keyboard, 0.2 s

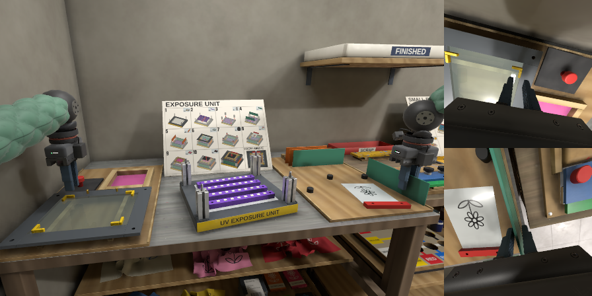R 556 310 667, 0 100 0, 99 0 16, 18. L -412 280 609, -1 100 0, -17 0 99, 20. Base. Camera 353, 0 28 96, 100 0 0

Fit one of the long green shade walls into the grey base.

R> x18
